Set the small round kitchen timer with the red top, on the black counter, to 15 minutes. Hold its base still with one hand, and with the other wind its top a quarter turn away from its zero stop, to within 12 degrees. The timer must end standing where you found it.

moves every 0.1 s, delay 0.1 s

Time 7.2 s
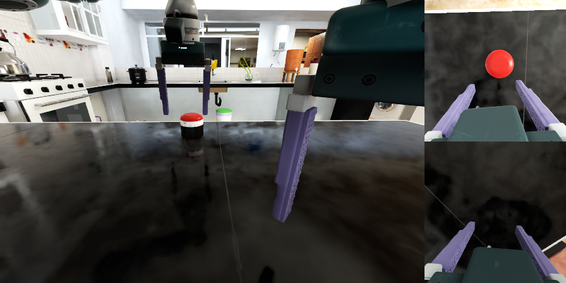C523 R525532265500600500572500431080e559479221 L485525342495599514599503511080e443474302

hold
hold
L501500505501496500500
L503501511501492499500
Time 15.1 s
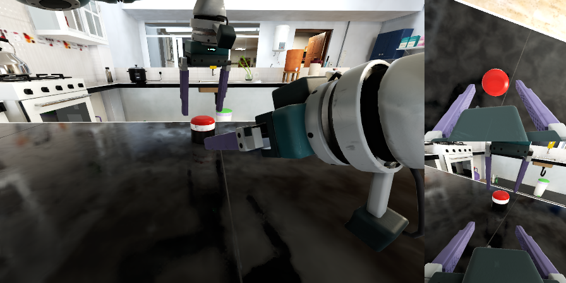C523 R510526307460542581590500544080e564497212 L495526345490598518589500545080e456474302

L500516501
L500512501
L500508500
hold
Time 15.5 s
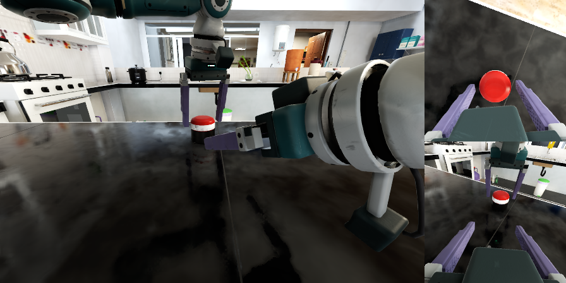C523 R510526307460542581590500544080e564497212 L495532345491598519589499545080e455477303

L500501500
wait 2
L500500500500500500460
L500500500500500500460
L500500500500500500460
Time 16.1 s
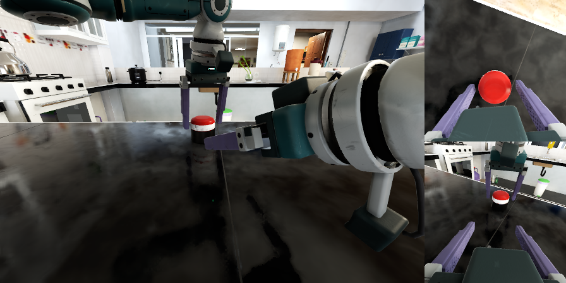C523 R510526307460542581590500544080e564497212 L495533345491598519589499545080e455478303

hold
L500500500500500500460
L500500500500500500460
L500500500500500500490
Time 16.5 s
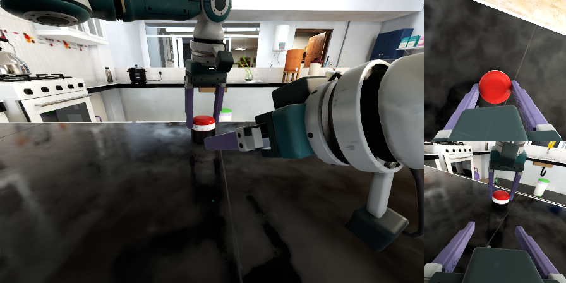C523 R510526307460542581590500544080e564497212 L495533345491598519589499545060e455478303

L500500500500500500490
L500500500500500500490
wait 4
L500493500
L501486498
L504478491
R500500501 L507474482
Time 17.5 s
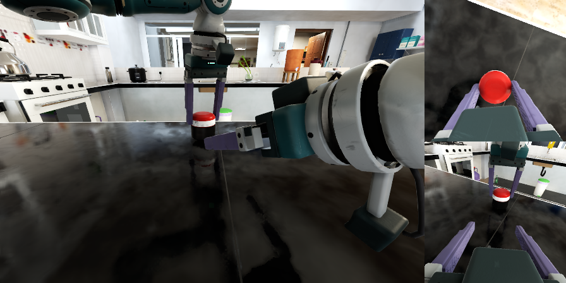C523 R510526307460542581590500544080e564497212 L496529344491598519589499545060e455476303

R498502504 L511480470
R496504508 L513490462499500501500e500495500
R494506511 L515496458e503497500
R494507513 L515498457e506499500
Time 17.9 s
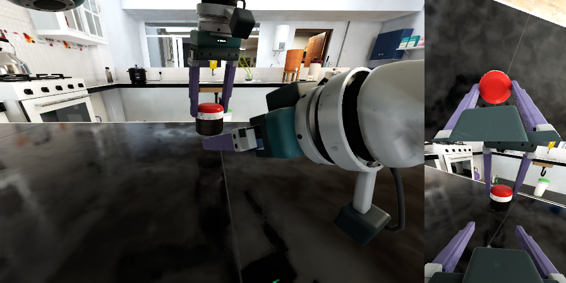C523 R508528309460542581590500544080e563497213 L500523331490598520589500545060e454474303

R495506512 L514499460e506496499
R496505510 L513499465e509494499
R497503507 L509498475e506494499
R498501505 L506498484
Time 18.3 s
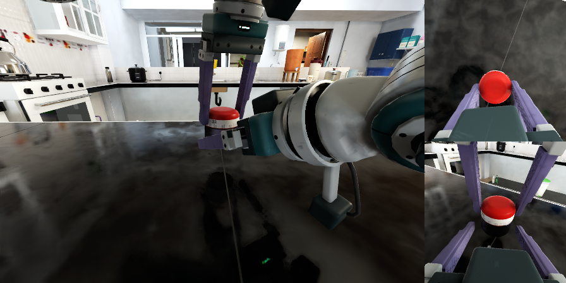C523 R506529314460542581590500544080e558496217 L506521315490598519589500545060e456472302

L503500492499499500500
R500500501 L501500497
hold
hold
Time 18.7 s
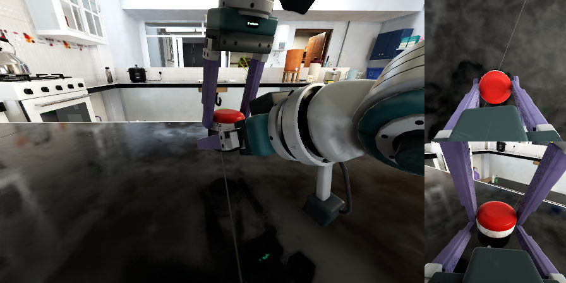C523 R506530315460542581590500544080e557496218 L507522312490598518589500546060e458471302

R499500500500500500460
R500500500500500500460
R500500500500500500460
R500500500500500500460
R500500500500500500460
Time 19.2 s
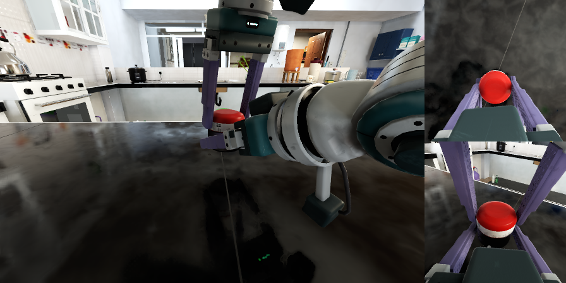C523 R506530315460542581590500544063e557496218 L507522312490598518589500546060e458471302

R501500500500500500490
R501500500500500500490 L500499500500501500500
R501500501500501500490 L500499500500504500500
L500499500500508500500
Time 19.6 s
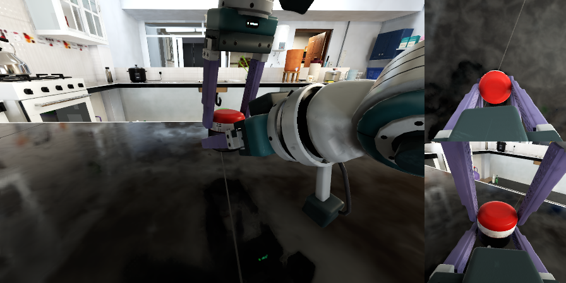C523 R506530315460542581590500544061e557496218 L507522312491598519590500544060e458471302

R500500500 L500500500500512500500
L500500500499516500500
L500499500500518500500
L500499500500518500500
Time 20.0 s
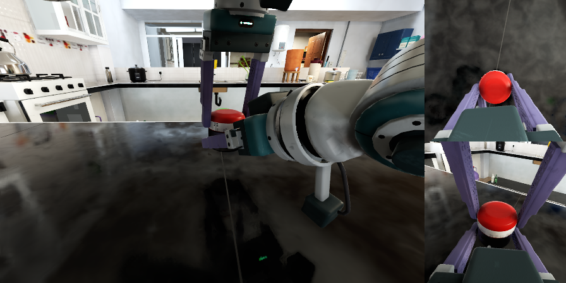C523 R506530315461542582590500544061e557497218 L507522312495598520597500526060e456471302

L500500500500518501500
L500500500500519501500
L500499500500518501500
L500499500500518500500
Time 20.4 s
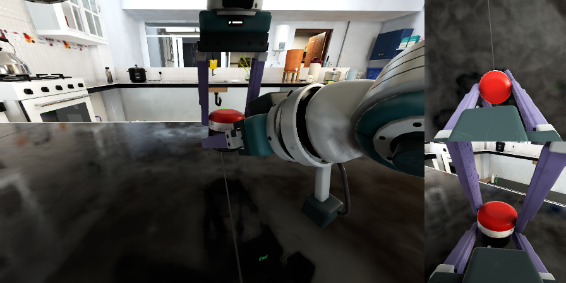C523 R506530315460542582590500544061e557497218 L507522312500598521600500499060e453472303

L500500500500518500500
L499500500500518501500
L500499500500518501500
L500499500500518501500
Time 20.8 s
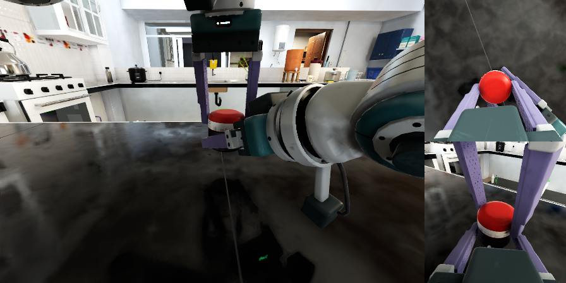C523 R506530315460542582590500544061e557497218 L507522312505598520596500472060e450472303

L500500500500518501500
L500500500500518501500
L500500500500518501500
L500499500500518500500
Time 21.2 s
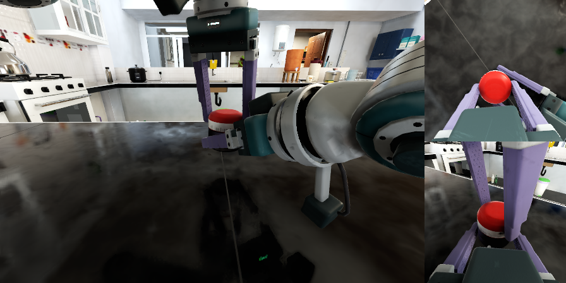C523 R506530315460542582590500544061e557497218 L507522312510598518587500451060e447473303

L500499500500518500500
L500499500500518501500
L500500500500518501500
L500500500500518500500
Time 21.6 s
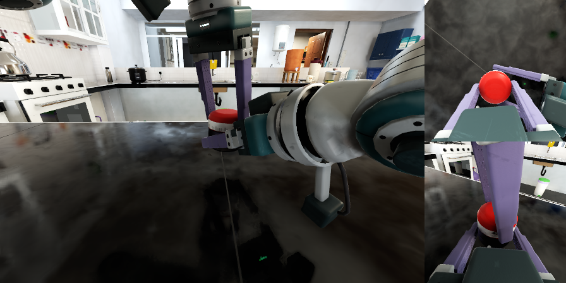C523 R506530315460542582590500543061e557497218 L507522312514598514568500427060e444474302

L499500500500517500500
L499499501500514500500
L500499500500510500500
L500499500500507500500
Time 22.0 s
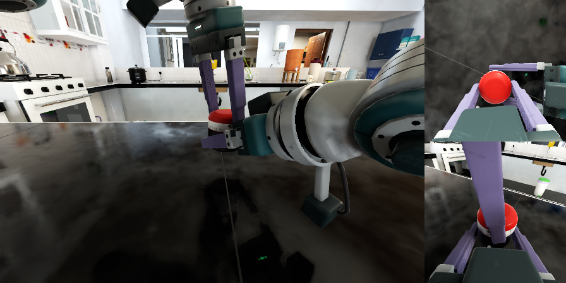C523 R506530315461542582590500544061e557497218 L507522312518598510550500413060e442474302

hold
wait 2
R500500500500500500519
hold
hold
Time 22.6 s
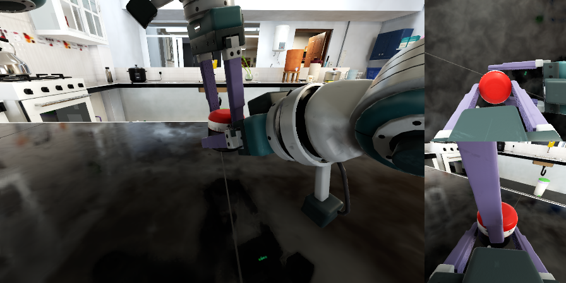C523 R506530315461542582590500544061e557497218 L507522312518598509546500411060e442474302

hold
hold
hold
R502499498 L499500503500501500500
